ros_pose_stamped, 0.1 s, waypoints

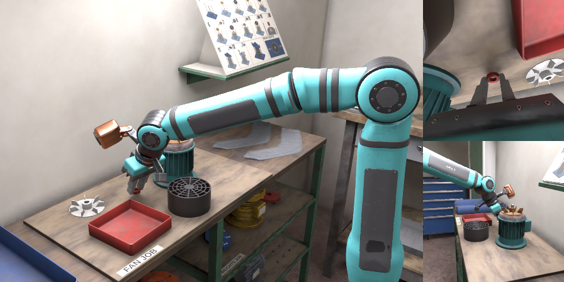R 694 160 45, 42 -4 -90, 10 99 0, 26. Camera -101 936 654, 52 -76 -39, -82 -58 2
pose: {position: {x: 0.6944, y: 0.1605, z: 0.0447}, orientation: {x: 0.051, y: 0.975, z: -0.011, w: 0.218}}
gripper: {position: 0.0255}

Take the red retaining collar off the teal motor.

pose: {position: {x: 0.6951, y: 0.1600, z: 0.0283}, orientation: {x: 0.050, y: 0.975, z: -0.012, w: 0.217}}
gripper: {position: 0.0000}
